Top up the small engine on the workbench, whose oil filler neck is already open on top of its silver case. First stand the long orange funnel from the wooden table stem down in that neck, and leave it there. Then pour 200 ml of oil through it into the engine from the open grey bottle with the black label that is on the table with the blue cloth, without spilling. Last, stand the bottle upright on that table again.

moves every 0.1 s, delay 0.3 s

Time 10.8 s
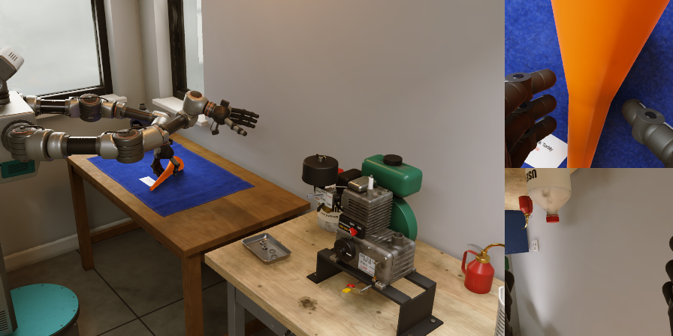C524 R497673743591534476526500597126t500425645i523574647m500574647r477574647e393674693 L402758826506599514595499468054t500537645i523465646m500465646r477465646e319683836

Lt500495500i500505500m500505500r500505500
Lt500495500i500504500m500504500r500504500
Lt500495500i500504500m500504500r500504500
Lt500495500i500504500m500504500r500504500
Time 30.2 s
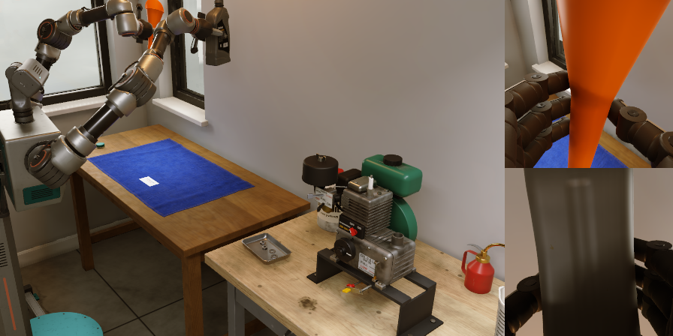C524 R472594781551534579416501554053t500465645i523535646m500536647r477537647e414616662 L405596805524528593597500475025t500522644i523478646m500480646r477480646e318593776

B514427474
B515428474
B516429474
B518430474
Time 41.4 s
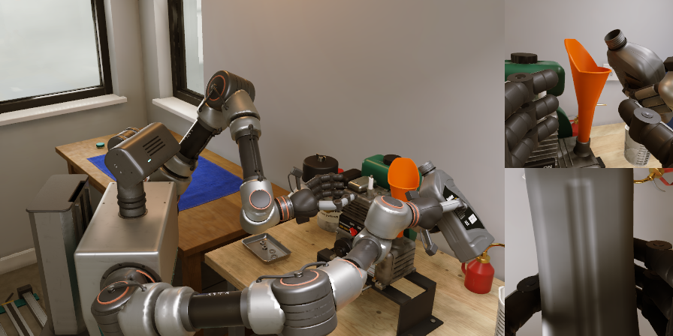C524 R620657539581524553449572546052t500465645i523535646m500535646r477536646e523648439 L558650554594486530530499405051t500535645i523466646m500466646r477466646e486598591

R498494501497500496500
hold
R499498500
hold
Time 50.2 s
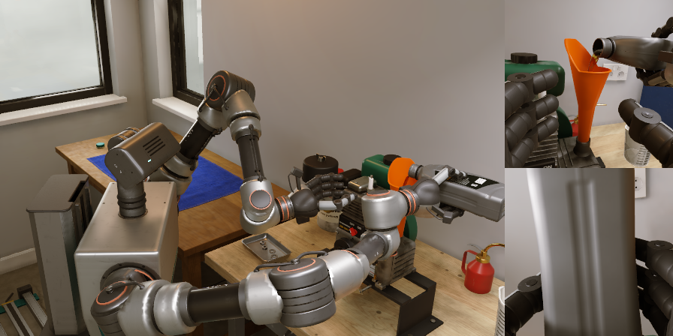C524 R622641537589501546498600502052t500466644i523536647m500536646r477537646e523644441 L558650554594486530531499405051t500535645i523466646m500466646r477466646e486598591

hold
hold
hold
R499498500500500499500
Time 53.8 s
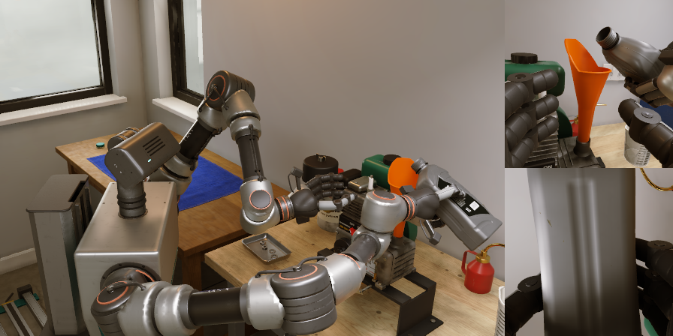C524 R620651539585518550461585536052t500466644i523536647m500536646r477537646e523647440 L558650554594486530530499405051t500535645i523466646m500466646r477466646e486598591

hold
hold
hold
hold
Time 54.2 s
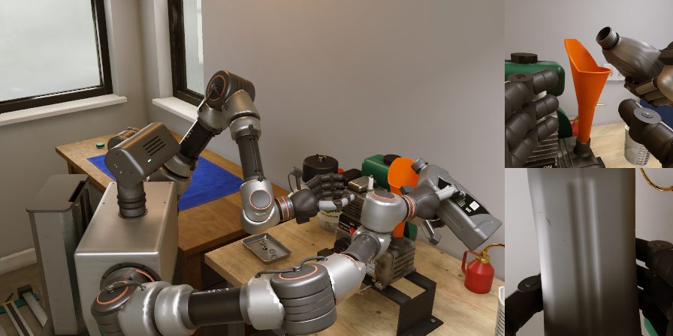C524 R620651539585518550461585536052t500466644i523536647m500536646r477537646e523647440 L558650554594486530531499405051t500535645i523466646m500466646r477466646e486598591

hold
hold
hold
hold
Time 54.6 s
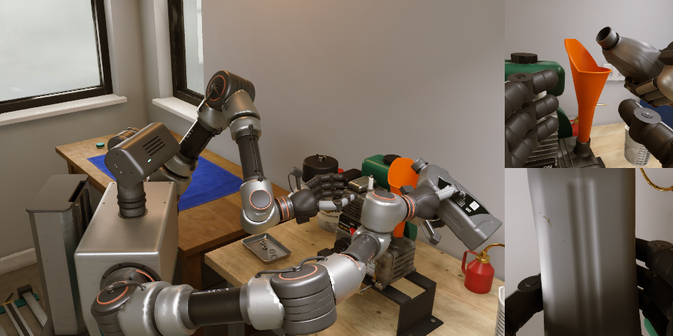C524 R620651539585518550461585536052t500466644i523536647m500536646r477537646e523647440 L558650554594486530530499405051t500535645i523466646m500466646r477466646e486598591

hold
hold
hold
hold
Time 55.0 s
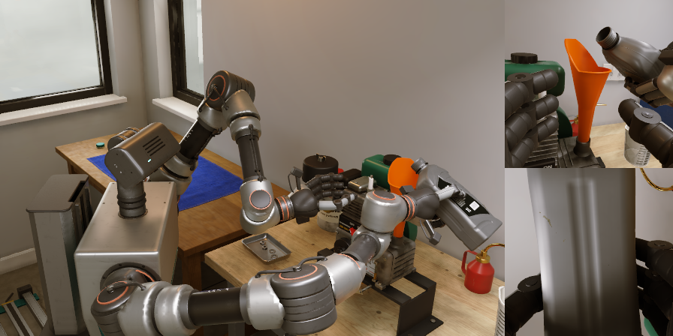C524 R620651539585518550461585536052t500466644i523536647m500536646r477537646e523647440 L558650554594486530530499405051t500535645i523466646m500466646r477466646e486598591

hold
hold
hold
hold
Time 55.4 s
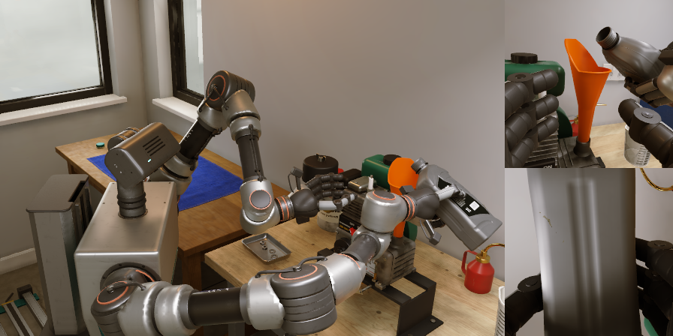C524 R620651539585518550461585536052t500466644i523536647m500536646r477537646e523647440 L558650554594486530530499405051t500535645i523466646m500466646r477466646e486598591

hold
hold
hold
hold
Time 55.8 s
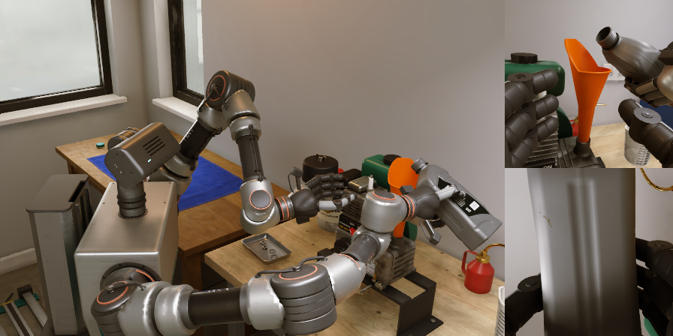C524 R620651539585518550461585536052t500466644i523536647m500536646r477537646e523647440 L558650554594486530531499405051t500535645i523466646m500466646r477466646e486598591

hold
hold
hold
hold
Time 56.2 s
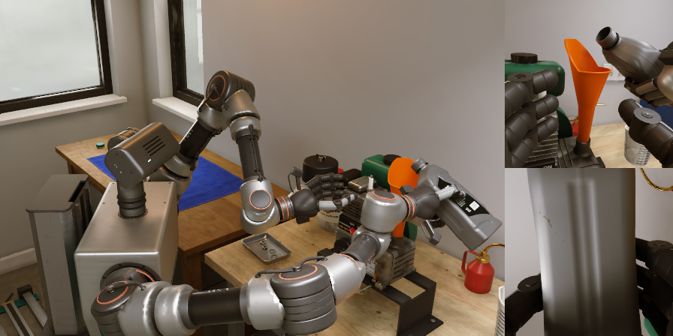C524 R620651539585518550461585536052t500466644i523536647m500536646r477537646e523647440 L558650554594486530530499405051t500535645i523466646m500466646r477466646e486598591

hold
hold
hold
hold
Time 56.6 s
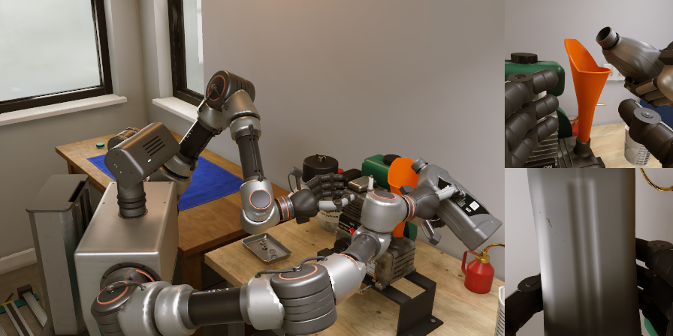C524 R620651539585518550461585536052t500466644i523536647m500536646r477537646e523647440 L558650554594486530531499405051t500535645i523466646m500466646r477466646e486598591

hold
hold
hold
hold
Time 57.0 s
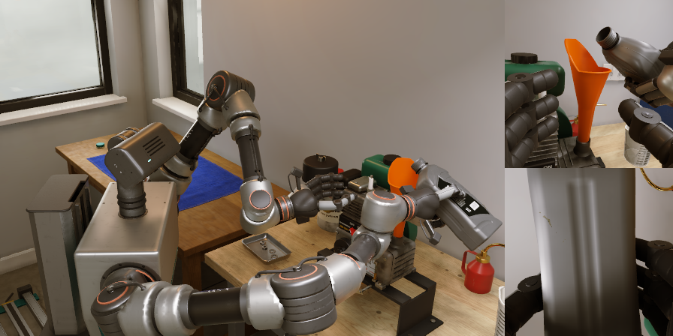C524 R620651539585518550461585536052t500466644i523536647m500536646r477537646e523647440 L558650554594486530530499405051t500535645i523466646m500466646r477466646e486598591

hold
hold
hold
hold
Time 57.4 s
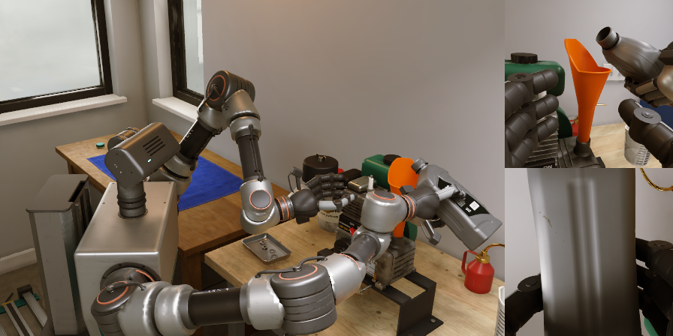C524 R620651539585518550461585536052t500466644i523536647m500536646r477537646e523647440 L558650554594486530531499405051t500535645i523466646m500466646r477466646e486598591

hold
hold
hold
hold
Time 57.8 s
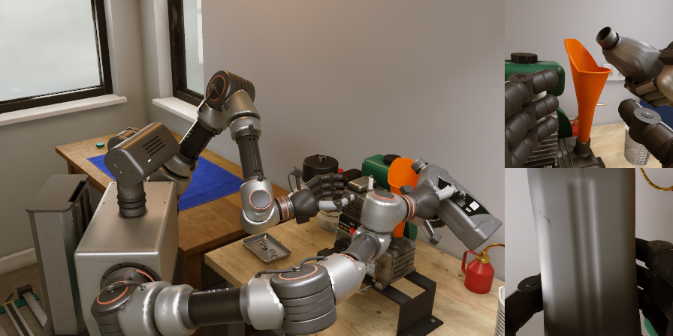C524 R620651539585518550461585536052t500466644i523536647m500536646r477537646e523647440 L558650554594486530530499405051t500535645i523466646m500466646r477466646e486598591

hold
hold
hold
hold
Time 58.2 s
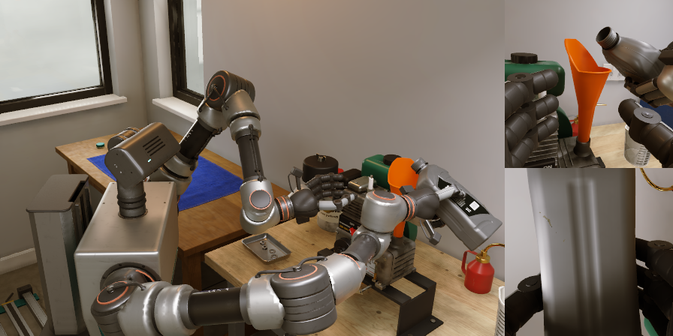C524 R620651539585518550461585536052t500466644i523536647m500536646r477537646e523647440 L558650554594486530531499405051t500535645i523466646m500466646r477466646e486598591

hold
hold
hold
hold
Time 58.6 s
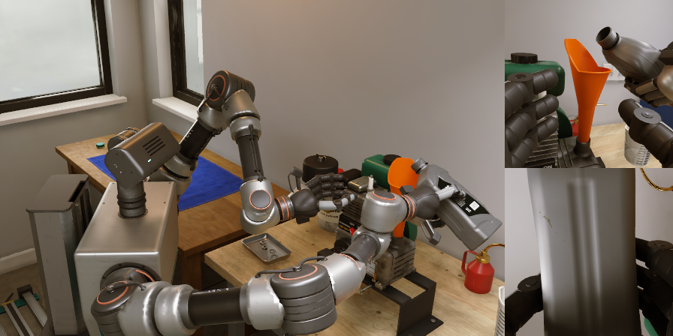C524 R620651539585518550461585536052t500466644i523536647m500536646r477537646e523647440 L558650554594486530530499405051t500535645i523466646m500466646r477466646e486598591

hold
hold
hold
hold
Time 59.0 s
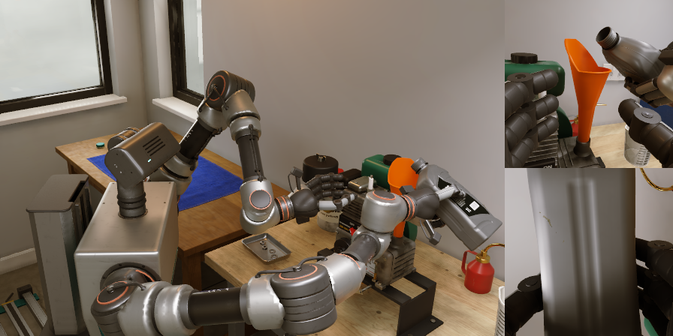C524 R620651539585518550461585536052t500466644i523536647m500536646r477537646e523647440 L558650554594486530530499405051t500535645i523466646m500466646r477466646e486598591

hold
hold
hold
hold
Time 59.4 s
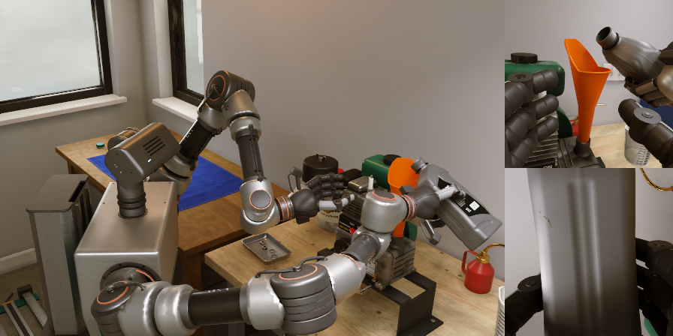C524 R620651539585518550461585536052t500466644i523536647m500536646r477537646e523647440 L558650554594486530531499405051t500535645i523466646m500466646r477466646e486598591

hold
hold
hold
hold
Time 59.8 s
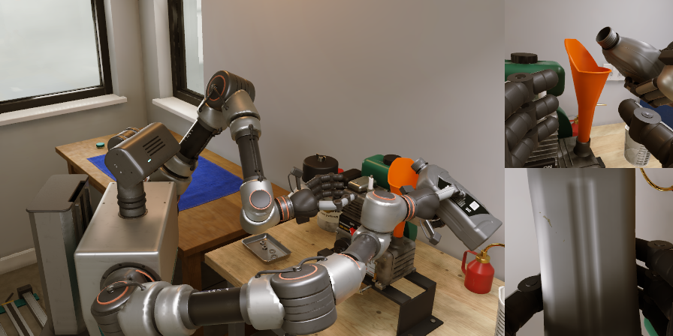C524 R620651539585518550461585536052t500466644i523536647m500536646r477537646e523647440 L558650554594486530531499405051t500535645i523466646m500466646r477466646e486598591

hold
hold
hold
hold
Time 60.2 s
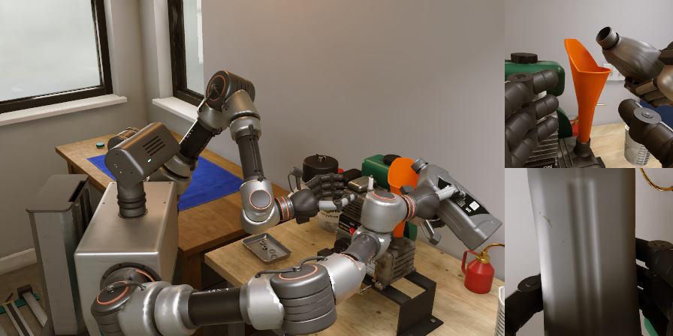C524 R620651539585518550461585536052t500466644i523536647m500536646r477537646e523647440 L558650554594486530531499405051t500535645i523466646m500466646r477466646e486598591

hold
hold
hold
hold
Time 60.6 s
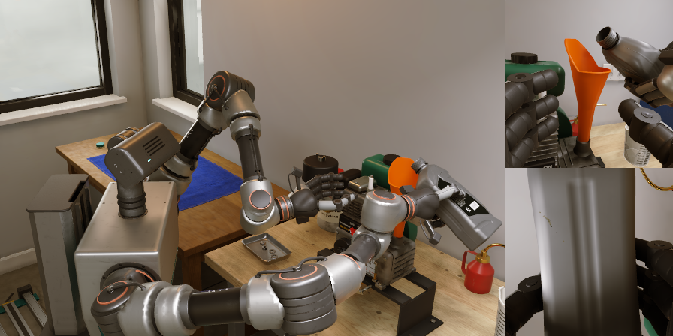C524 R620651539585518550461585536052t500466644i523536647m500536646r477537646e523647440 L558650554594486530530499405051t500535645i523466646m500466646r477466646e486598591

hold
hold
hold
hold
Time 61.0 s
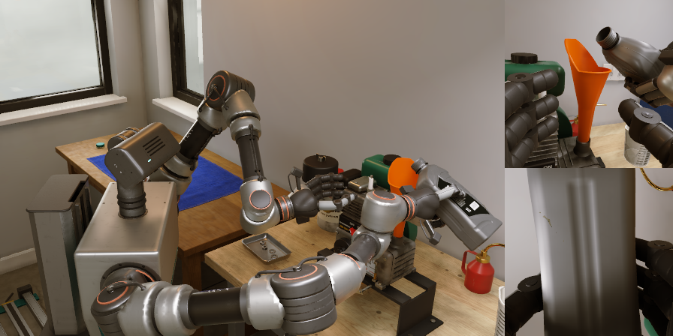C524 R620651539585518550461585536052t500466644i523536647m500536646r477537646e523647440 L558650554594486530531499405051t500535645i523466646m500466646r477466646e486598591

hold
hold
hold
hold
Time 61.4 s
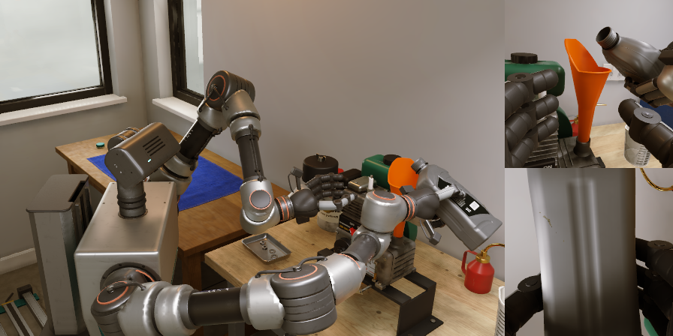C524 R620651539585518550461585536052t500466644i523536647m500536646r477537646e523647440 L558650554594486530531499405051t500535645i523466646m500466646r477466646e486598591

hold
hold
hold
hold
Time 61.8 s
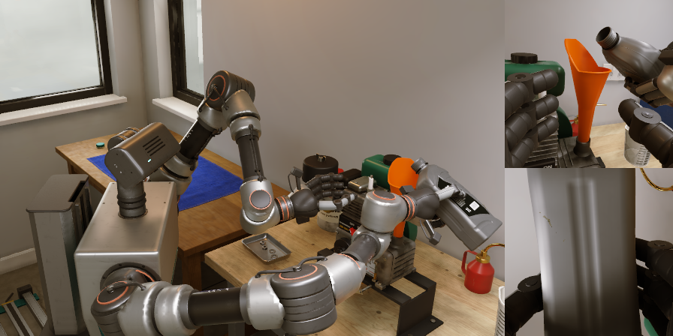C524 R620651539585518550461585536052t500466644i523536647m500536646r477537646e523647440 L558650554594486530530499405051t500535645i523466646m500466646r477466646e486598591

hold
hold
hold
hold
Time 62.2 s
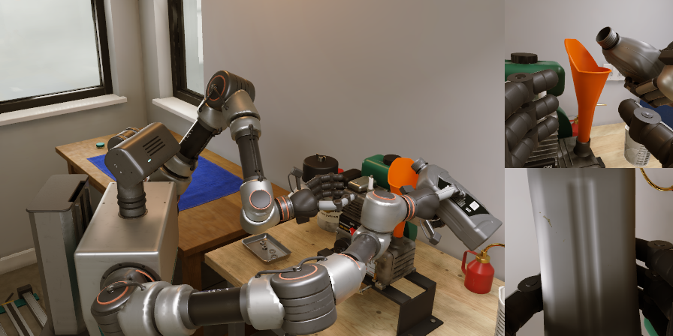C524 R620651539585518550461585536052t500466644i523536647m500536646r477537646e523647440 L558650554594486530530499405051t500535645i523466646m500466646r477466646e486598591

hold
hold
hold
hold
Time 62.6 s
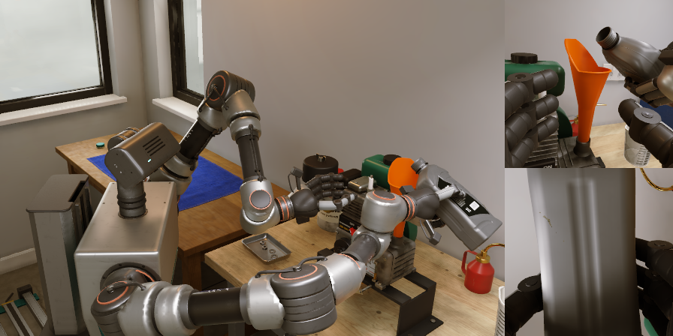C524 R620651539585518550461585536052t500466644i523536647m500536646r477537646e523647440 L558650554594486530531499405051t500535645i523466646m500466646r477466646e486598591

hold
hold
hold
hold
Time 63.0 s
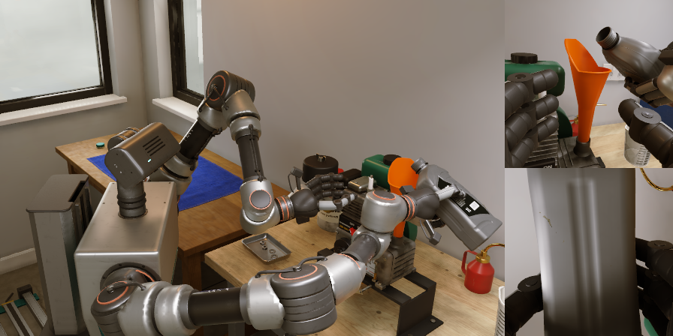C524 R620651539585518550461585536052t500466644i523536647m500536646r477537646e523647440 L558650554594486530530499405051t500535645i523466646m500466646r477466646e486598591

hold
hold
hold
hold
